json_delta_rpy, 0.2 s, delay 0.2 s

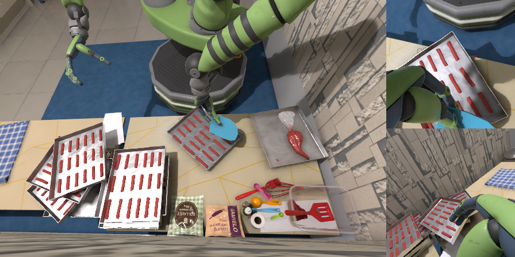R 569 14 588, 0 81 -59, 100 -4 -6, 118, tips 15 -28 141, 23 110 144, 6 110 144. L 349 490 464, 3 71 -70, -8 70 71, 0, tips 15 -30 147, 24 -44 144, 6 -47 144. Camera 648 750 1117, -28 -41 -87, -72 69 -9

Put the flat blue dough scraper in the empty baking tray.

{"left": {"position": {"x": -38.0, "y": 27.7, "z": -4.8}, "rotation": {"roll": -2.2, "pitch": 0.5, "yaw": 4.2}}}
